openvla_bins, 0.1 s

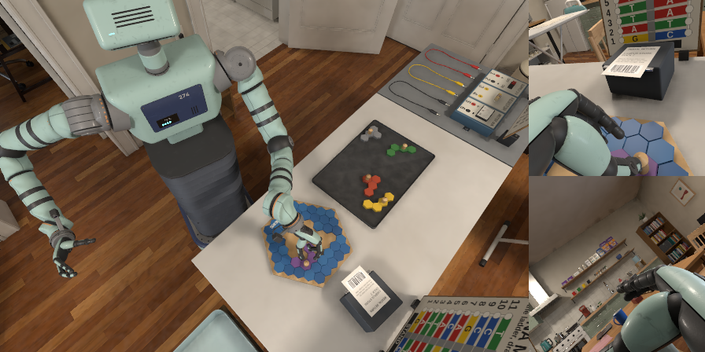R -519 228 802, 98 2 -21, -16 71 -68, 81, tips 13 -10 103, 18 89 104, 3 90 105. L 135 245 852, 1 88 48, -100 -3 7, 14, tips 12 -20 104, 12 -58 105, 6 -36 62. Base. Camera 930, -4 -52 -85

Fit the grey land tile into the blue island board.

128 128 128 128 128 128 255 128 128 128 128 128 128 128 128 128 136 113 133 128 121 117 47 128 128 128 128 128 128 128 128 128 128 128 128
